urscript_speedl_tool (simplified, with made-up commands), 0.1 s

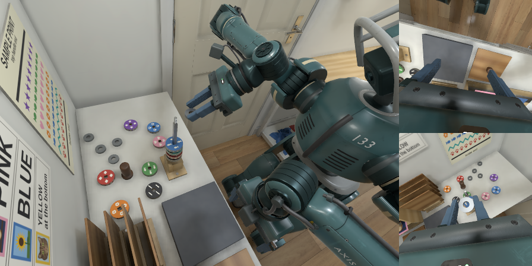R 27 345 351, -70 71 -6, -10 -1 100, 35. L 175 470 123, 0 100 0, 43 0 -90, 110. Base. Camera 637, 10 77 62, 99 -13 0

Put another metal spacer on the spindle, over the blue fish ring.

right: speedl(in_tool([0.044, 0.002, 0.056, 0.00, 0.00, 0.00]), a=5)
right: rq_move(196)
left: speedl(in_tool([0.000, 0.000, 0.000, 0.00, 0.00, 0.00]), a=5)
left: rq_move(0)
set_base([0.000, 0.000, 0.00])
